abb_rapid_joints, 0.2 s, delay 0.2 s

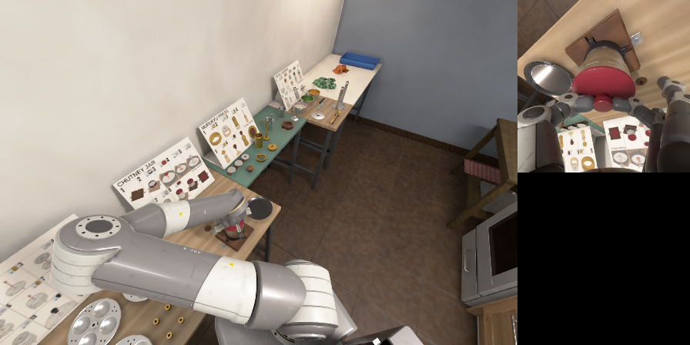R joints -63 67 -61 137 -46 -55 24, 500 16 130, 35 -3 -94, 8 100 -1, 21, tips 0 -25 154, 30 94 176, 0 20 157, -30 99 175. Torso joints 927. Base. Camera 10 122 975, 61 -30 -74, -44 -90 0
MoveAbsJ [-62.6,67.3,-60.7,136.7,-45.6,-55.4,23.6], vmax, fine, tool0;
g_MoveTo 21.2;
Set_thumb [0.0,-24.8,154.3];
Set_index [30.3,94.1,175.9];
Set_middle [0.0,19.7,156.5];
Set_ring [-30.3,98.9,175.2];
Set_torso [927.1];
Set_base [0.0,0.0,0.0];

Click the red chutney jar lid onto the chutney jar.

MoveAbsJ [-62.9,67.4,-61.2,136.9,-45.9,-56.1,24.1], vmax, fine, tool0;
g_MoveTo 6.2;
Set_thumb [0.0,-20.1,154.8];
Set_index [30.3,94.2,175.8];
Set_middle [0.0,8.8,154.3];
Set_ring [-30.3,98.8,175.3];
